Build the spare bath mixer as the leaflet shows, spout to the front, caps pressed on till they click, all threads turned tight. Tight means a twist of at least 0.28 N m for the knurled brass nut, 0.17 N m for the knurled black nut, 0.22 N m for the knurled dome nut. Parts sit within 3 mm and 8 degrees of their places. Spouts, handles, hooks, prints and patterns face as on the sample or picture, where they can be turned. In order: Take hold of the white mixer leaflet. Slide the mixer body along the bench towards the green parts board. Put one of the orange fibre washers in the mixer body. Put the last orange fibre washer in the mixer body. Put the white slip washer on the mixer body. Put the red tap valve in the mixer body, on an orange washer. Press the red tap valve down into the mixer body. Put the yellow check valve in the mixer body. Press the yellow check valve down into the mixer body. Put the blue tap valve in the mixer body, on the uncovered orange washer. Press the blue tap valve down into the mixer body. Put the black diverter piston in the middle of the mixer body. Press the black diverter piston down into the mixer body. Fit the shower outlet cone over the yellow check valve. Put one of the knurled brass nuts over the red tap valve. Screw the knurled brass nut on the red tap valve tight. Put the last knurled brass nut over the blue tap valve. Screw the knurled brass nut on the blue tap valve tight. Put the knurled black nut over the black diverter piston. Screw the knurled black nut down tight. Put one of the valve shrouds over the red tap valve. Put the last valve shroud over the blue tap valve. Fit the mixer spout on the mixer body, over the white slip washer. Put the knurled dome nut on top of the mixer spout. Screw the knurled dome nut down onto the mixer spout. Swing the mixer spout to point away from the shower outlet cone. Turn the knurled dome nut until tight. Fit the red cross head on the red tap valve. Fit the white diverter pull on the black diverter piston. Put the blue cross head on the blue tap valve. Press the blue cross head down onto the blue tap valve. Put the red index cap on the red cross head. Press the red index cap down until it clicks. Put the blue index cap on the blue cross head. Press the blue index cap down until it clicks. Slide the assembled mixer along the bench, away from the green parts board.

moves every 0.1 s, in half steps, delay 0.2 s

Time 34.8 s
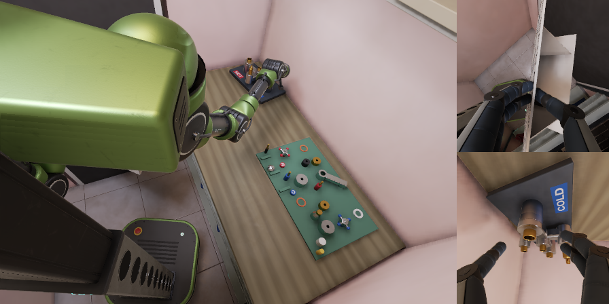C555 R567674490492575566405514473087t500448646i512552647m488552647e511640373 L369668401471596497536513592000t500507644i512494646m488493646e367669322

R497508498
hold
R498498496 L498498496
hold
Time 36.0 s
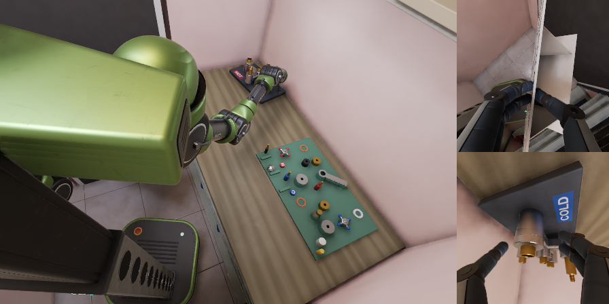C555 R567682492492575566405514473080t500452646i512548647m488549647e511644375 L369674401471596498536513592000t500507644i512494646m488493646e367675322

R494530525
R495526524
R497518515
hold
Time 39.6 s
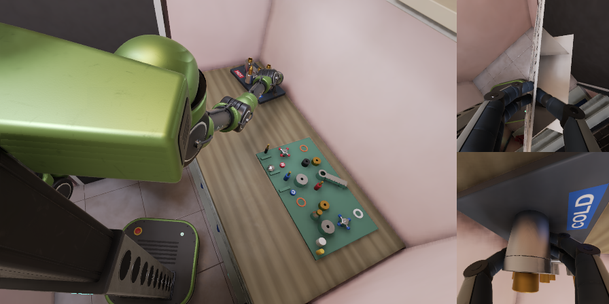C555 R566691499491575566405513472037t500474644i512527646m488529646e513637381 L369674401471596497536513592000t500508645i512494645m488494645e367675322

R503490455501508496500
R503490458t500525490i500474491 Lt500476487
R503490465502506497500
R502490474
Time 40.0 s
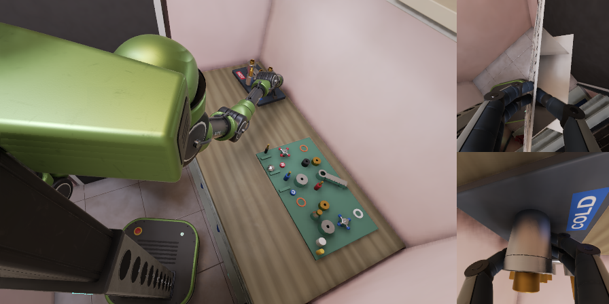C555 R565691493493575566404513475034t500476643i512527646m488528646e510644376 L369674401471596497536513592000t500508645i512494645m488494645e367675322

hold
hold
hold
hold
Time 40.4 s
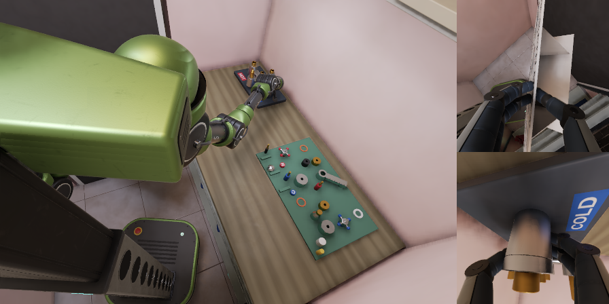C555 R566691489494575566404514476033t500477643i512526646m488527646e509648372 L369674401471596497536513592000t500508645i512494645m488494646e367675322

R496490475502500497500
R492490453502498497500i500473490
R489490433502496497500
R488490420501496496500
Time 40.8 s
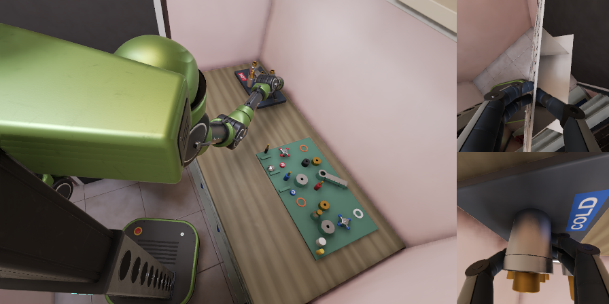C555 R566691488494575566404514476033t500477643i512526646m488527646e509649372 L369674401471596497536513592000t500508645i512494645m488494646e367675322

R489492416500496497500
R489492416500494497500
R490492419500492497500m500481493
R491492420500492497500
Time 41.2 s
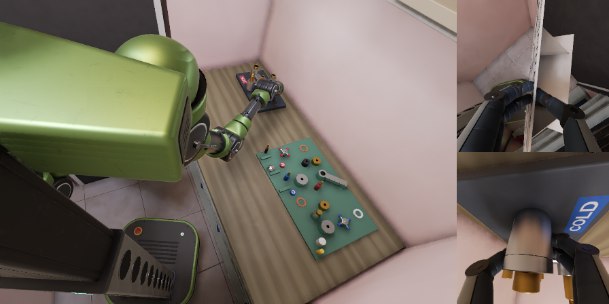C555 R564691477493575566404514474031t500477643i512525646m488524646e505659360 L369674401471596497536513592000t500508645i512494645m488494646e367675322

R493492421500492497500
R494492419500490497500
R497494419500490497500
R498494417500490497500
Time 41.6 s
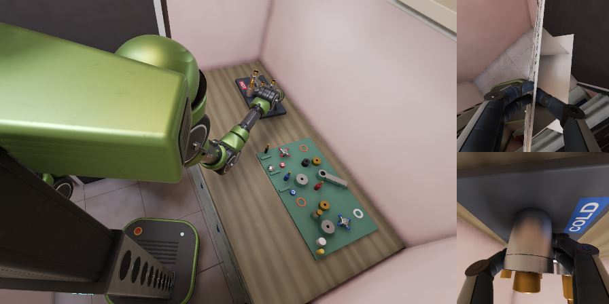C555 R563691466492574566405514472031t500477643i512526646m488524645e502663353 L369674401471596497536513592000t500508645i512494645m488494646e367675322

R501494417500490497500
R502494418498490499500
R505494417498490499500
R507494419500490497500
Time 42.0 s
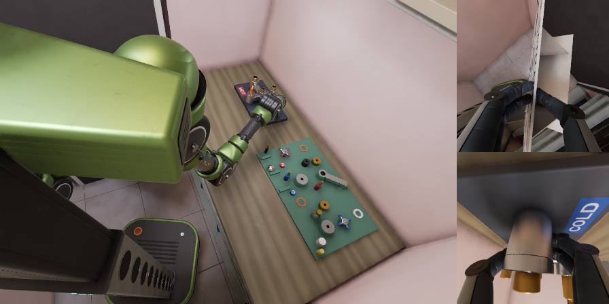C555 R563691454489574566406515468031t500477643i512526646m488524645e500667344 L369674401471596497536513592000t500508645i512494645m488494646e367675322

R510494418500490497500
R511494419500490497500
R512494422
R511494429500492497500
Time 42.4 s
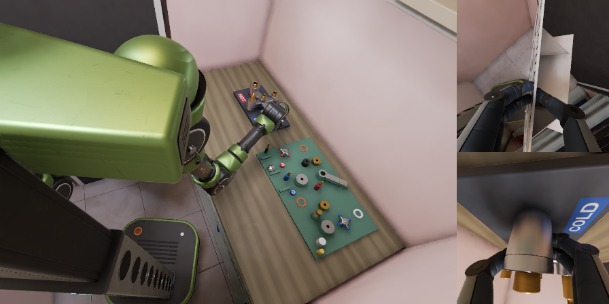C555 R564691442487574565408515464031t500477643i512526646m488524645e497670337 L369674401471596497536513592000t500508645i512494645m488494646e367675322

R507494449t500523491i500473489
Lt500476486m500523486
hold
hold
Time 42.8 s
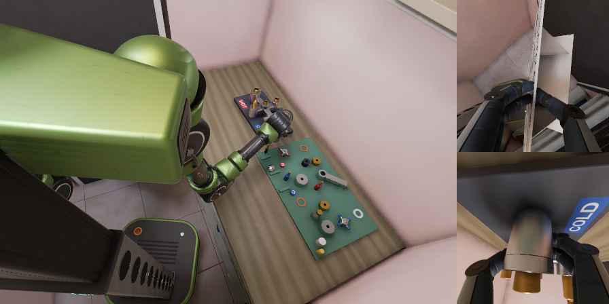C555 R566691432485575565409515462031t500477643i512526646m488524645e495671332 L369674401471596497536513592000t500508645i512494645m488494646e367675322

hold
Rt500520493i500478492m500487496
R499494494t500511498i500483495m500490498
Rt500493505i500502502m500512505
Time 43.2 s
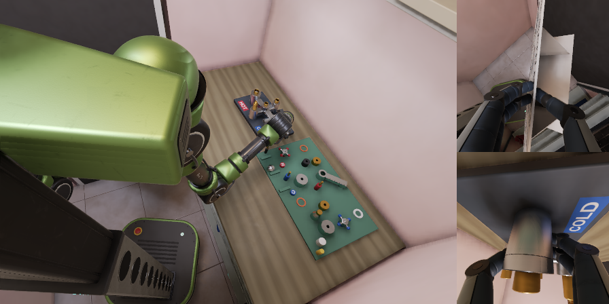C555 R566691431484575565409515461031t500477643i512525646m488524645e495671331 L369674401471596497536513592000t500508645i512494645m488494646e367675322

Rt500468506i500532505m500533505
R500496497500498500500t500457503i500536503m500544501
Rt500462498i500537498m500535497
R498498499t500479496i500524495m500521496
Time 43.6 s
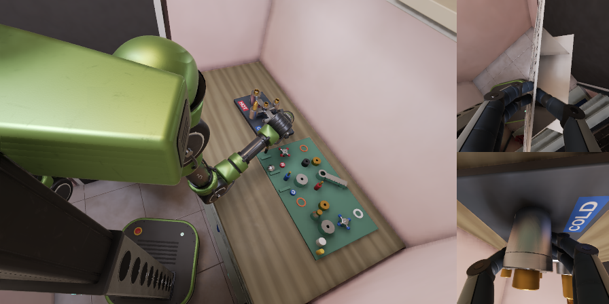C555 R566691430485575565409515461069t500457650i512543652m488545651e495671331 L369674401471596498536513592000t500508645i512494645m488494646e367675322

Rt500488496m500510497
Rt500494498
hold
R498488499e500492500 L498488499e500492503
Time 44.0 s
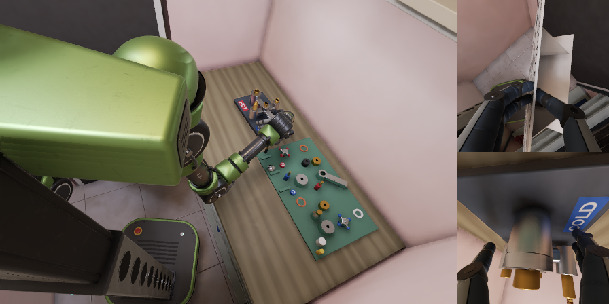C555 R566691430484575564409515460126t500427646i512573647m488573647e496671332 L369674401471596497536513592000t500508645i512494645m488494646e367675322

R498474499e502476501 L498474499e500476503
R498454499e502458501 L498454499e501460506
R500440497e502448501 L500438497e501448508
R500430497e503444502 L500430497e502444514
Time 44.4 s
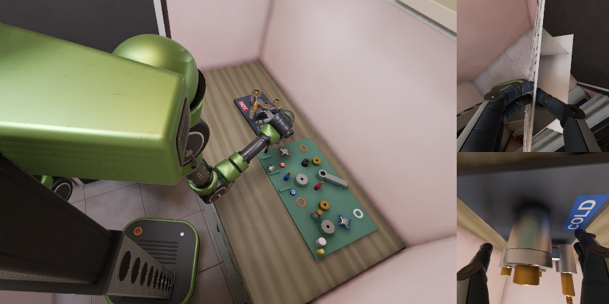C555 R566689430484575564409515460126t500425646i512574647m488574647e496670332 L369672401471596498536513592000t500508645i512494645m488494646e367674322

R500434497e502444501 L500434497e503444510
R498440499e502444501 L500440497e501446506
R498446499e500446500 L500444497e500446503
R498444499e500446500 L500444497e500446503
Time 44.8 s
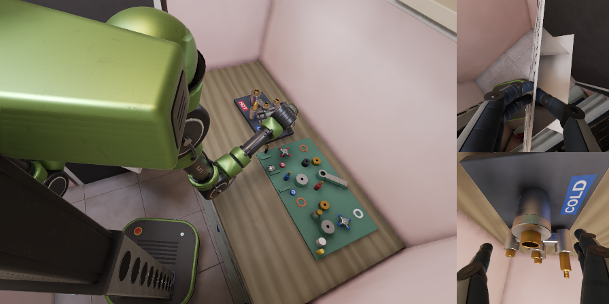C555 R566679430484575564409515460126t500425646i512574647m488574647e496661332 L369662401471596498536513592000t500508645i512494645m488494646e367665324

R500446497e500446500 L497446498e500446500
R500456497e498446499 L497456498e499446492
R498472496e498462499 L497472498e498462489
R497488498
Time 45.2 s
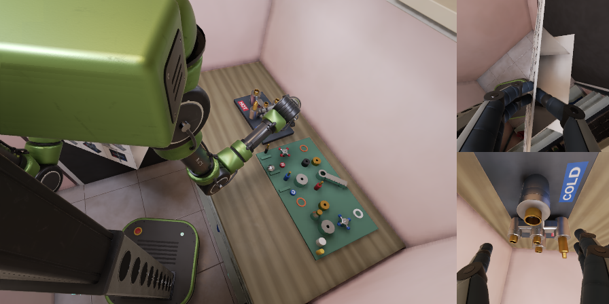C555 R566670430484575564409515460126t500425646i512574647m488574647e496652332 L369653401471596497536513592000t500508645i512494645m488494646e367656324

hold
hold
hold
hold
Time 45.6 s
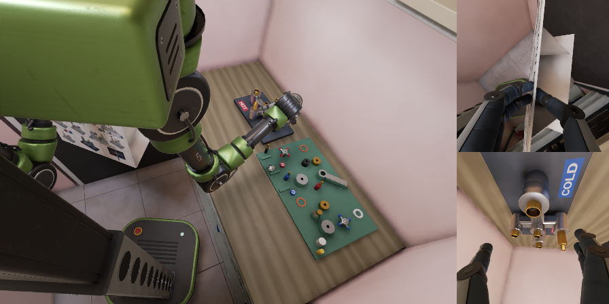C555 R566667430484575564409515460126t500425646i512574647m488574647e496648332 L369650401471596497536513592000t500508645i512494645m488494646e367651322

L500496497
R507498490497502498500t500508500i500493500m500492500
R524500480488506496500t500512500i500488500m500488500 Lm500522487
R545504468476512495500t500511499m500489499
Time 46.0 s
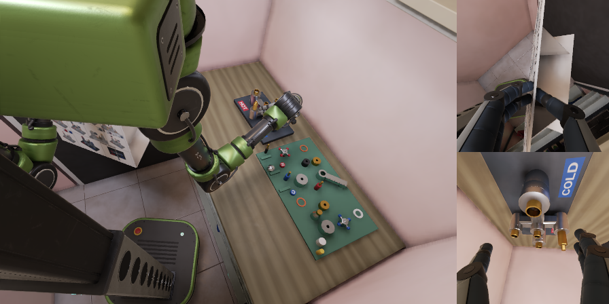C555 R566667430484575564409515460126t500425646i512574647m488574647e496648332 L369650401471596497536513592000t500508645i512494645m488494646e367651322

R563508457465518494500t500510499i500490499m500489499
R573516447459520492500t500511500i500490500m500488500
R577522442456522493500t500512500i500489499m500487500
R577530437455522494500t500512500i500489500m500487499
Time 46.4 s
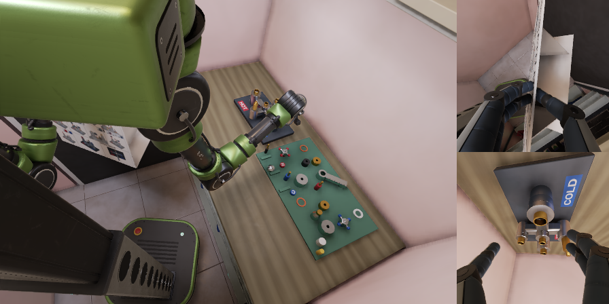C555 R572668426489582557408513464104t500439645i512560647m488560646e498647334 L369650401471596498536513592000t500508645i512494645m488493646e367651322

R577536435455522497500t500512496i500489497m500488494
R575542433455522497500t500512491i500488492m500487488
R572550431454522499500t500514485i500487486m500487486
R570558430454522499500t500512488i500488487m500489490
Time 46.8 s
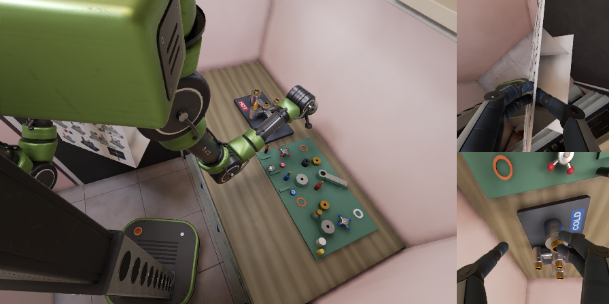C555 R585673416497593536404508473074t500454645i512546646m488543645e505644338 L369650401471596498536513592000t500508645i512494645m488493646e367651322

R566564429456522500500t500509493i500490492m500497495
R554570438463520500500t500503498i500497497m500498499
R535572459t500502499i500497499m500498500
R515564479488506499500t500503498
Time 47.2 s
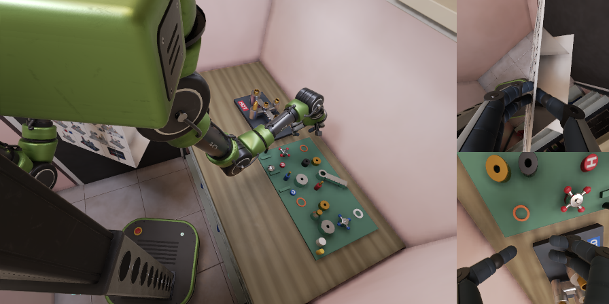C555 R598683404500599511401502484043t500470630i512530631m488529631e512640343 L369650401471596498536513592000t500508645i512494645m488493646e367651322

R503540492t500501500
R498516496
hold
hold
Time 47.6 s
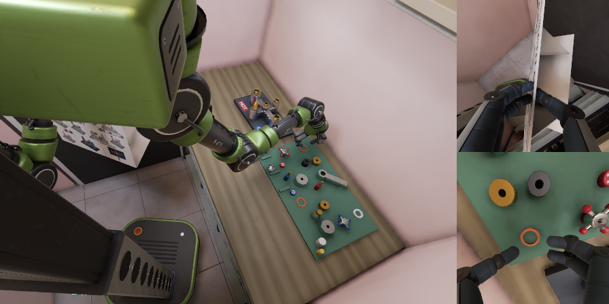C555 R603694399500600500401500489038t500472629i512527630m488527631e516637345 L369650401471596498536513592000t500508645i512494645m488493646e367651322

hold
hold
R498498499
hold
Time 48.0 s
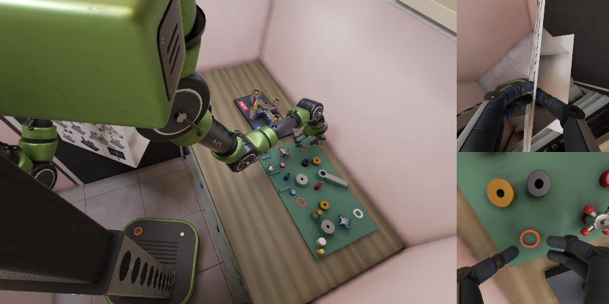C555 R602695399500600500401500489039t500472630i512527630m488527631e516637345 L369650401471596497536513592000t500508645i512494645m488493646e367651322

hold
hold
R501508498
R503518500
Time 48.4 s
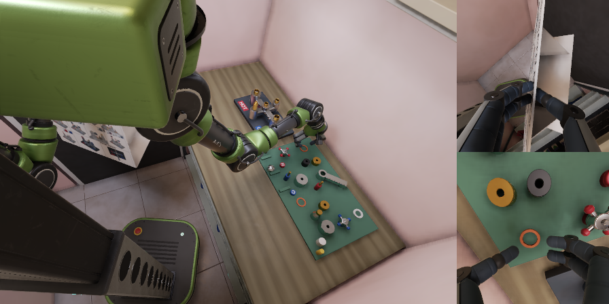C555 R602695399500600500401500489039t500472630i512527630m488527631e516637345 L369650401471596497536513592000t500508645i512494645m488493646e367651322

R504530498
R501532498
R500532497
R498526499
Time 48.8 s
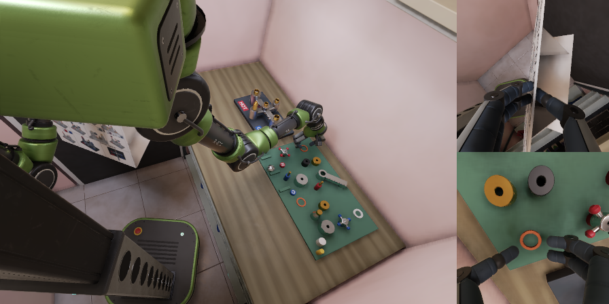C555 R603698399500600500401500489039t500472630i512527630m488527631e516637345 L369650401471596498536513592000t500508645i512494645m488493646e367651322

Lt500475486m500522488
R498506499
hold
hold
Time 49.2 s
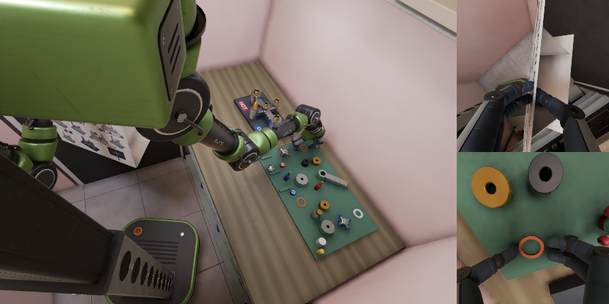C555 R603703399500600500401500490039t500472630i512527630m488527631e517637345 L369650401471596498536513592000t500507645i512494645m488493646e367651322

hold
hold
Rt500504500i500496500m500496500
Rt500505500i500495500m500495500
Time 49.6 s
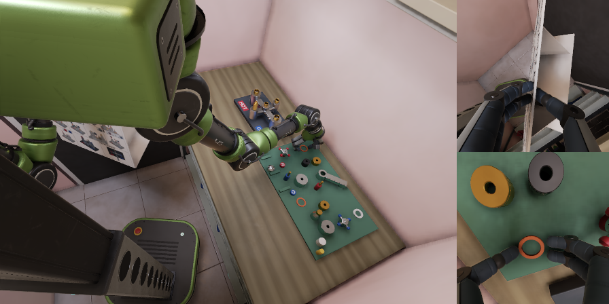C555 R603703399500600500401500489038t500472630i512527630m488527631e517637345 L369650401471596498536513592000t500507645i512494645m488493646e367651322

R497500498t500505500i500495500m500495500
Rt500505500i500495500m500495500
Rt500505500i500498500m500495500
Rt500500499i500501500m500498500
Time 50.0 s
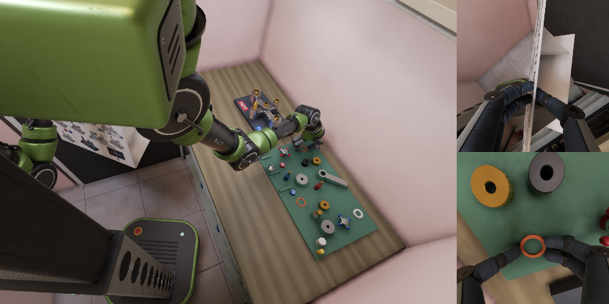C555 R603703399501600500401501489030t500476630i512523630m488523631e517637345 L369650401471596497536513592000t500507645i512494645m488493646e367651322

Rt500502499i500498499m500499499
Rt500504498i500496499m500497498
Ri500497499
hold
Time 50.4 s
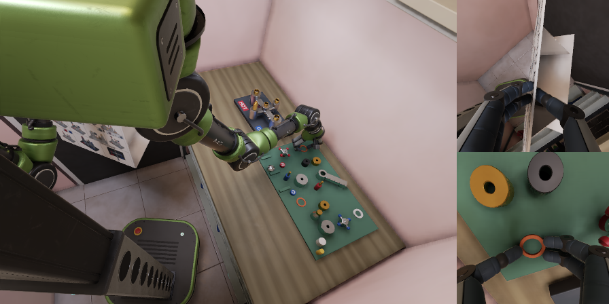C555 R603703399500600500401500489028t500477629i512523631m488521631e517637345 L369650401471596498536513592000t500507645i512494645m488493646e367651322

Rt500503499i500496499
Rm500497499
hold
hold
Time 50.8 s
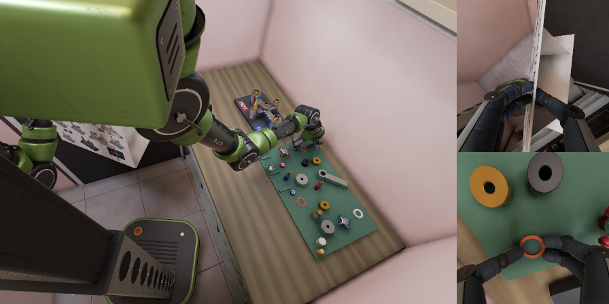C555 R603703399501600500401501489026t500479628i512522631m488521631e517637345 L369650401471596498536513592000t500507645i512494645m488493646e367651322

R497470500
R493440510
R480414545500502500500
R460410582
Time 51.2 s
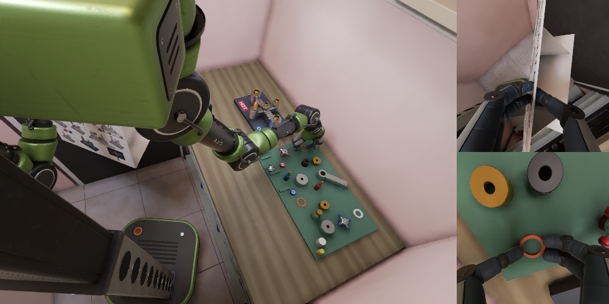C555 R603702399500600500401500490026t500479628i512522631m488521631e517637345 L369650401471596497536513592000t500507645i512494645m488493646e367651322

R441412616499504502500 Lt500475485i500523486
R428418631497504500500
R419424636497506500500
R409434637498506499500
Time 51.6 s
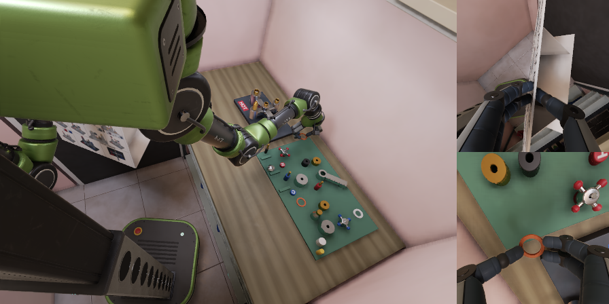C555 R597687413500600500400500491026t500478629i512522631m488520631e516633354 L369650401471596498536513592000t500507645i512494645m488493646e367651322

R400446635498506499500
R391460634
R384472631499506502500
R378482629499506502500
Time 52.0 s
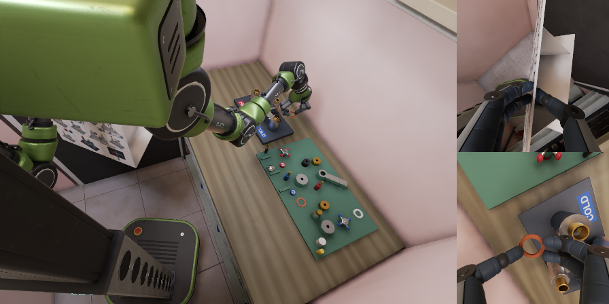C555 R582677436501600498400501494026t500478629i512522631m488520631e513627367 L369650401471596497536513592000t500507645i512494645m488493646e367651322

R373490621
R373498611498504499500
R392506585
R418512559
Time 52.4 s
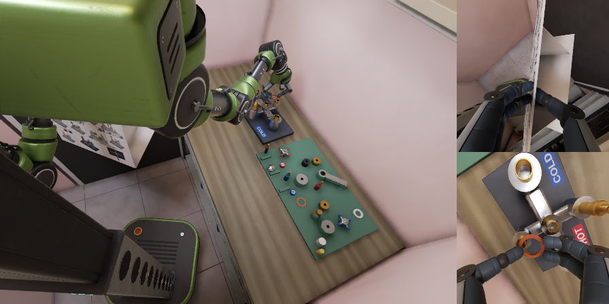C555 R565674455500600497400500497026t500478629i512522631m488520631e508620378 L369650401471596497536513592000t500507645i512494645m488493646e367651322

R452510532500502500500
hold
R494500501
hold
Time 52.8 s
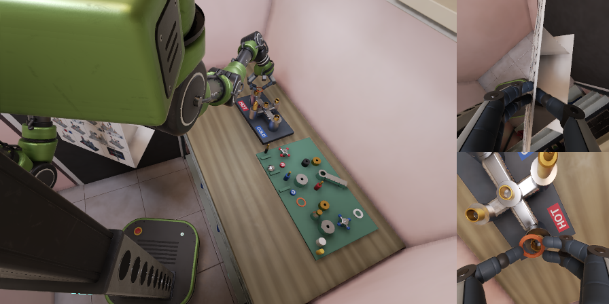C555 R549676468501600496400501498026t500478629i512522631m488520631e502611388 L369650401471596497536513592000t500507645i512494645m488493646e367651322

hold
hold
hold
hold
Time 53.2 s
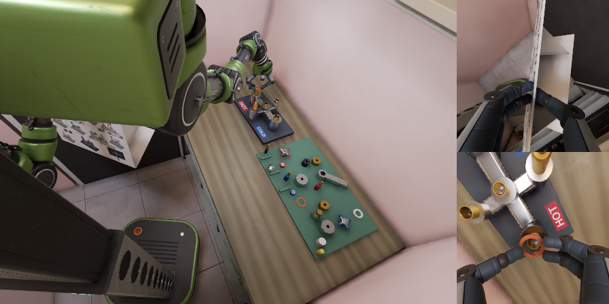C555 R549676468501600496400500499026t500478629i512522631m488520631e502611388 L369650401471596498536513592000t500507645i512494645m488493646e367651322

hold
hold
hold
R494504498
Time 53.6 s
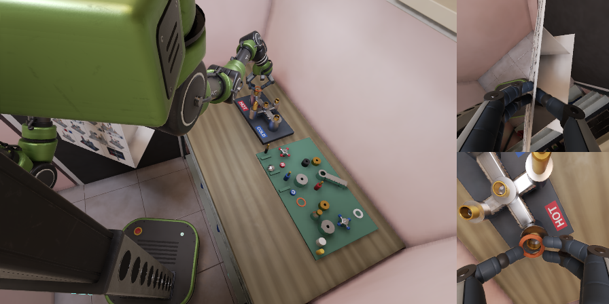C555 R549676468501600496400500499026t500478629i512522631m488520631e502611388 L369650401471596497536513592000t500507645i512494645m488493646e367651322

R491512499498500499500
R491518499
R494520498
R497522498501500498500
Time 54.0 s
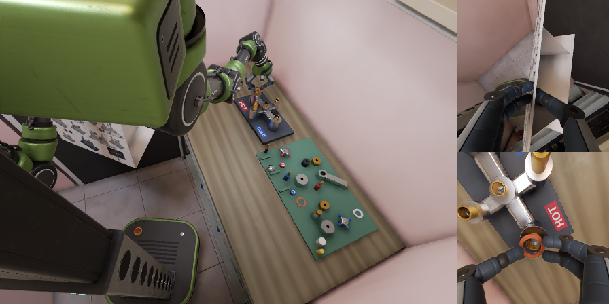C555 R548677468501600496400500499026t500478629i512522631m488520631e502611388 L369650401471596498536513592000t500507645i512494645m488493646e367651322

R498520496
R498516496t500504498
hold
hold
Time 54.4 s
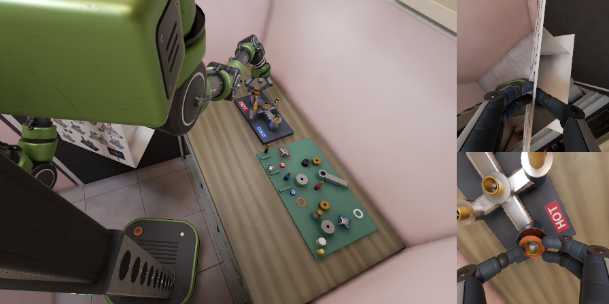C555 R548681468501600496400501499025t500479629i512521630m488520630e502609389 L369650401471596498536513592000t500507645i512494645m488493646e367651322

hold
hold
Rt500502499i500498499m500499500
R500496497t500501500i500499500m500499500
